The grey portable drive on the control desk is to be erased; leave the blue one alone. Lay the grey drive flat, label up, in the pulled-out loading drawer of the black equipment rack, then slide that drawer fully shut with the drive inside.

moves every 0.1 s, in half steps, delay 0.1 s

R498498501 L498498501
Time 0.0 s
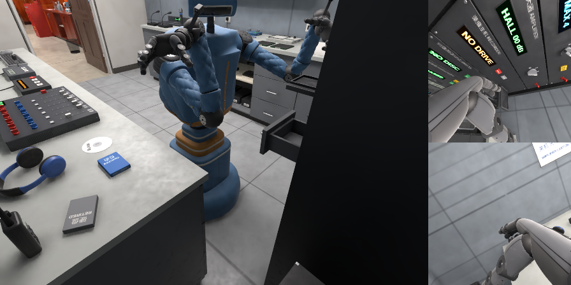C535 R468542400518538409404487475096t517487622i529606624m506607625r482607621e496603438 L597536476424493436444457571096t517513622i529394624m506393625r482393621e604600551

Rm500498500
Rm500481499r501490501
Rm500456486r504458495
Ri500499500m500446464r505437468
Rm500460458r503450449
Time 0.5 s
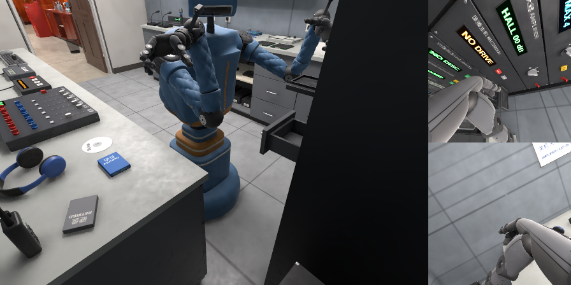C535 R468542399518538409404487475084t517487622i529606624m506571616r485576620e496603438 L597536476424493436444457571096t517513622i529394624m506393625r482393621e604600551

Rm500483471r501479455
Rm500496488
Rm500499494r500500493
Ri500499501m500500495r500500498
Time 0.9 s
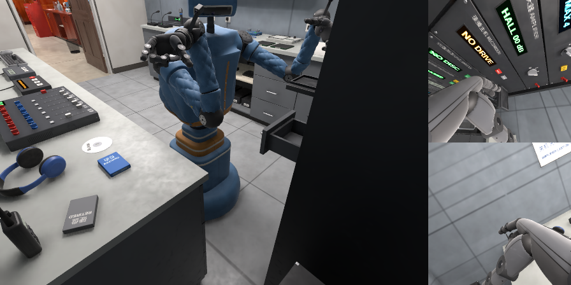C535 R468542399518538409404487475071t517487622i529605624m506544579r487540568e496603438 L597536476424493436444457571096t517513622i529394624m506393625r482393621e604600551

R492502499503498497500t500505501i499492501
R485508494509494495500
R475514489512490493500t500504501e510486500
R468520483516488492500t500505501i500498500e521478503
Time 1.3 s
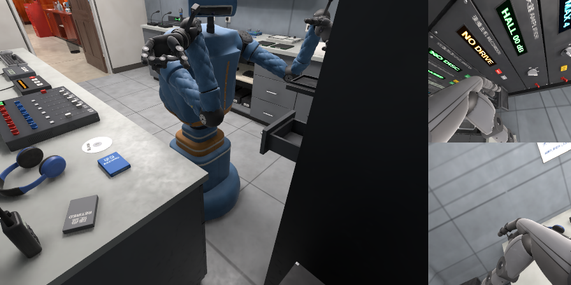C535 R466544398522542412405490472062t517492623i528597625m506544575r487540567e496602438 L597536476424493436444457571096t517513622i529394624m506393625r482393621e604600551

R461530478522484489500t500504501i500500501e520468499
R454536473527482488500e521456493
R446542469527482488500e519444492
R441548466528482490500e514438486
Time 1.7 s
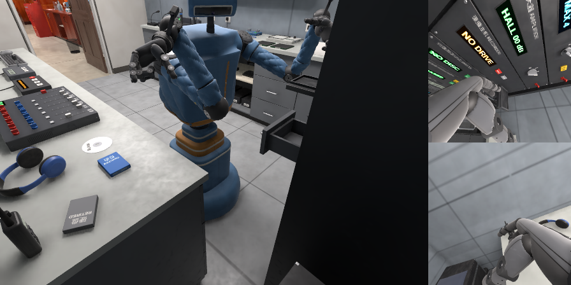C535 R458552393536554424409504459058t517496624i528597626m506544575r487540567e500594437 L597536476424493436444457571096t517513622i529394624m506393625r482393621e604600551

R438552463529482491500e505432481
R434558458531482493500e490434475
R430562456530486496500e477444472 L497496503
R429566458528488500500e465466467
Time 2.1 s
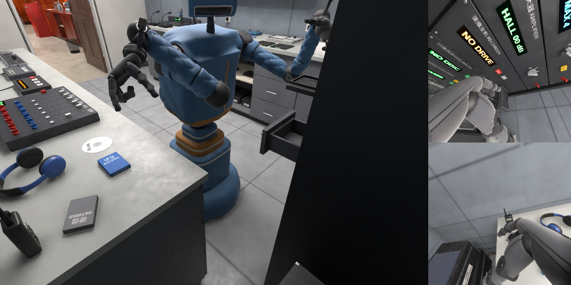C535 R445565385550566444416520449058t517496624i528597626m506544575r487540567e501578432 L597536476424493436444457571096t517513622i529394624m506393625r482393621e604600551

R430568456525492502500
R430568456522496505500
R432568458519498510500
R431568461517502512500e466520484
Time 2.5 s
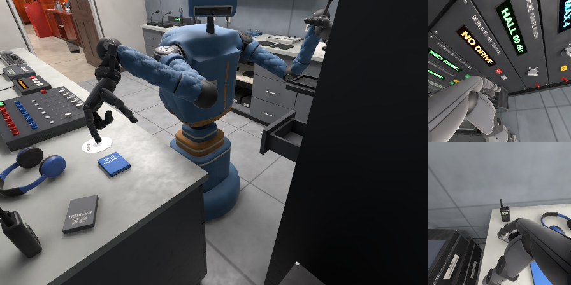C535 R431581375552576460419528448058t517496624i528597626m506544575r487540567e490575424 L597536476424493436444457571096t517513622i529394624m506393625r482393621e604600551

R434570461513508513500e477514491
R438570463510512515500e479532497
R440574464508516519500e480554501
R440576464505520522500
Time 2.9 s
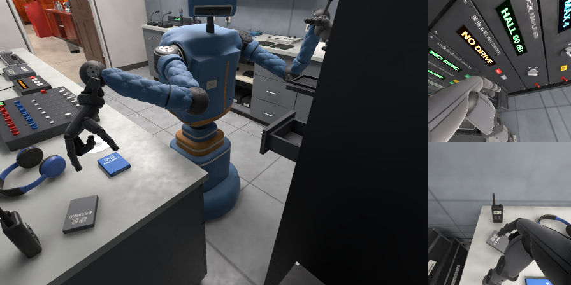C535 R417597366543584466414526455058t517496624i528597626m506544575r487540567e483579421 L597535476424493436444457571096t517513622i529394624m506393625r482393621e604600551

R445574468503524523500
R450570471501526523500
R458560477499526521500
R468548483497522518500
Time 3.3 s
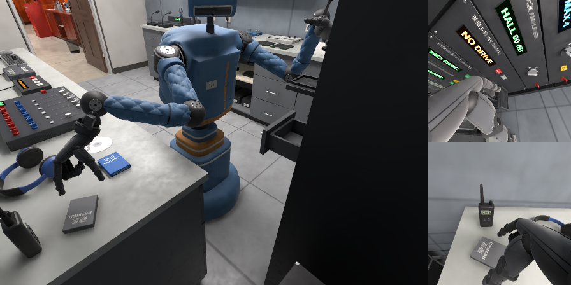C535 R405614359524590463405513470058t517496624i528597626m506544575r487540567e479592422 L596535476424494436444457571096t517513622i529394624m506393625r482393621e604600551

R478534489497516515500
R488520495498512510500
R493510498498508504500
hold
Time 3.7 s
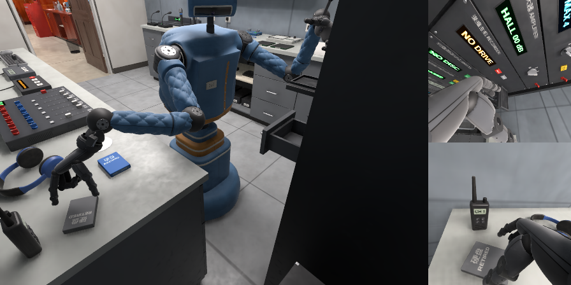C535 R401622356512591459402504481058t517496624i528597626m506544575r487540567e479599425 L596535476424494436444457571096t517513622i529394624m506393625r482393621e604600551

hold
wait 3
R499494506
R499492506
R500494503
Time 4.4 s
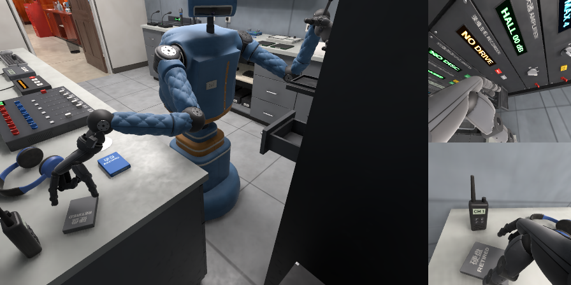C535 R401622356511591459402504482058t517496624i528597626m506544575r487540567e479600426 L596535476424493436444457571096t517513622i529394624m506393625r482393621e604600551

hold
hold
R502510496
R504524492
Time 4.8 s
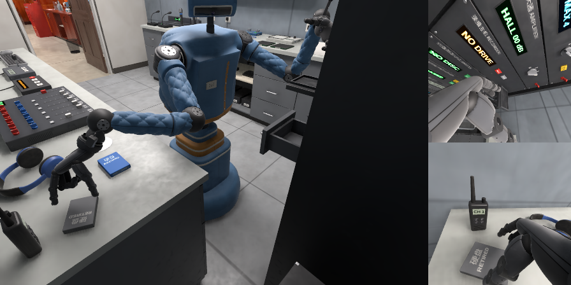C535 R401622356511591459402504482058t517496624i528597626m506544575r487540567e479600426 L596535476424493436444457571096t517513622i529394624m506393625r482393621e604600551

R505538491
R505544491
R503538495
R500526500
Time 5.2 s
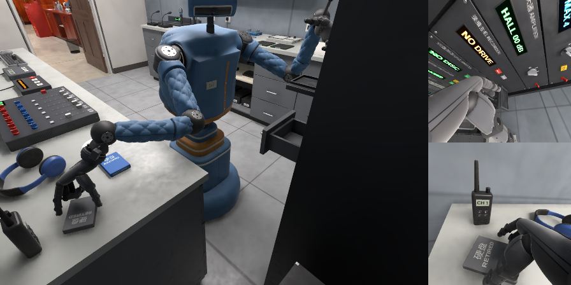C535 R402631354511591459402504482058t517496624i528597626m506544575r487540567e478603427 L596536476424493436444457571096t517513622i529394624m506393625r482393621e604600551

hold
R500500503
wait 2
Rt500504500i500497500
hold
Ri500498499
Rt500503499i500498499
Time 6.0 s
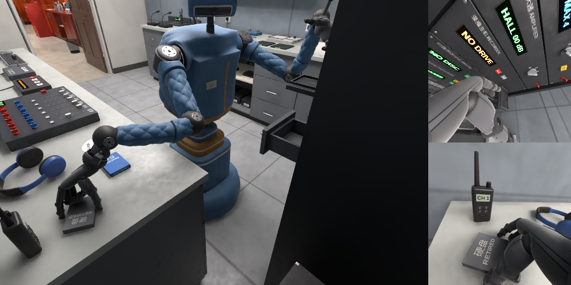C535 R402634354511591459402504482053t517499624i528594625m506544575r487540567e478605428 L596535476424493436444457571096t517513622i529394624m506393625r482393621e604600551

Rt500503500i500497500
Rt500498500i500495500
Ri500495500
Ri500501500
Rt500517500i499487500m500500499r500500498
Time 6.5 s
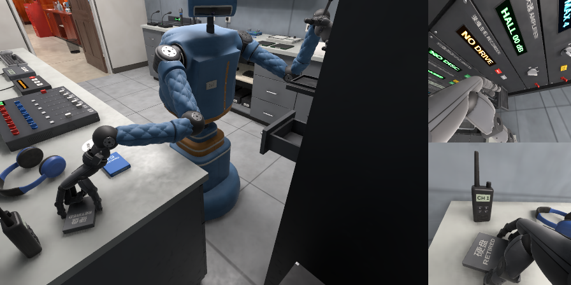C535 R402634354511591459402504482051t517498624i527589625m506544575r487540567e478605428 L596535476424493436444457571096t517513622i529394624m506393625r482393621e604600551

Rt501534498i498471497m500500497r500500497
Rt503545493i497459491r500500497
Rm500500497r500500497
R500490503t505543493i496457490m500500497r500500497
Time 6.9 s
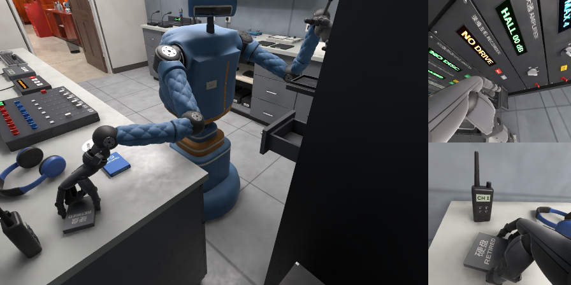C535 R402633354511591459402504482045t515504624i527588625m506544572r487540564e478605428 L597535476424493436444457571096t517513622i529394624m506393625r482393621e604600551

R500478503m500500497r500500497
R504460505500496500500t508542493m500500497r500500497
R512444508500488500500
R519440513498480501500m500500497r500501497
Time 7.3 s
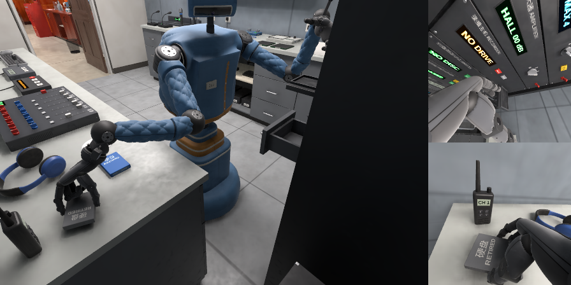C535 R403628354512591460402504480045t513504624i527587625m506544568r487540560e479603427 L596535476424494436444457571096t517513622i529394624m506393625r482393621e604600551

R527450517498474501500
R527460517500474500500t509543492m500500497
R524468514500478500500m500500497r500501499
R516476510500484500500
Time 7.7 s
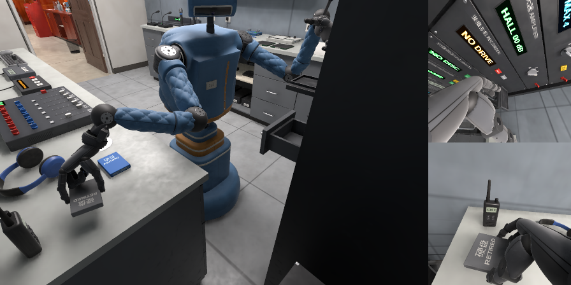C535 R408619357519591462407503463045t514504624i527588625m506544565r487541558e481600427 L596535476424493436444457571096t517513622i529394624m506393625r482393621e604600551

R511482507500488500500
R505488506
R501492504499498498500
hold
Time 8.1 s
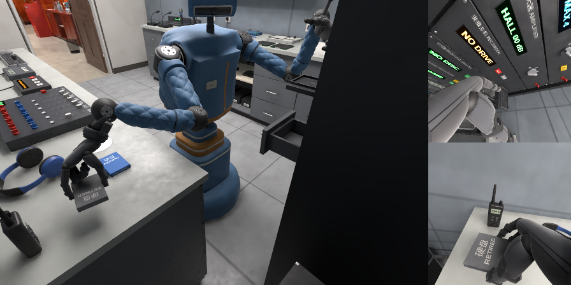C535 R411616358521591464410503456045t515504624i527588625m506544563r487542557e482599427 L596535476424493436444457571096t517513622i529394624m506393625r482393621e604600551

hold
R500496503
R508494506500498500500t509543492i496457489m500501500r500501499
R522494511502494499500
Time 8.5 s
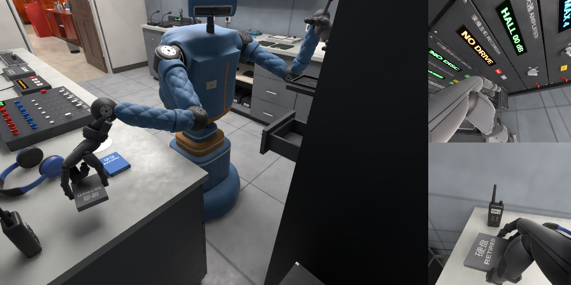C535 R411616358522591464411504455045t515504624i527588625m506544563r487542557e482599427 L596535476424493436444457571096t517513622i529394624m506393625r482393621e604600551

R542490517502486499500
R566488526502478499500
R583486535503474497500
R593484537503472497500
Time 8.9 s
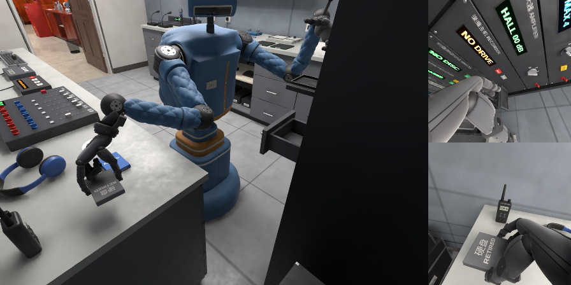C535 R422615362527591468417505445046t517504624i527588625m506545563r486543556e487600430 L596535476424494436444457571096t517513622i529394624m506393625r482393621e604600551

R597482539502470496500
R597482539502470496500e537520542
R597480539502470496500e516546544
R597482539502472493500e501558546
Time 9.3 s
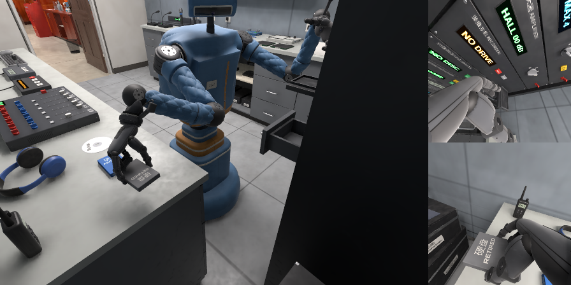C535 R444612371535591476431507428046t517504624i527588625m506545563r486543556e497601438 L597536476424493436444457571096t517513622i529394624m506393625r482393621e604600551

R596482541500472490500e494556544
R596482541497470490500e492554540
R597482542495470491500e488550539
R597482542495472491500e486546537
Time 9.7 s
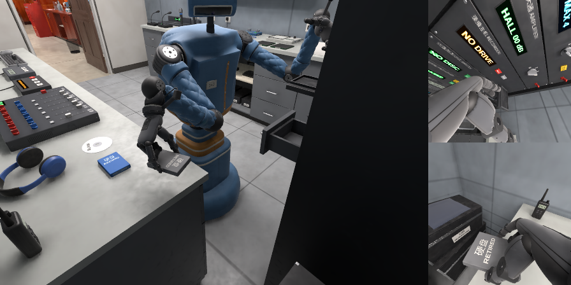C535 R465608380544588483448509415046t518504624i527588625m506545563r486543556e496613448 L597536476424493436444457571096t517513622i529394624m506393625r482393621e604600551

R596480541494472489500e484542534
R597480542495472488500e491532533
R595482543495474491500e512514540
R595482543495474491500e526504544
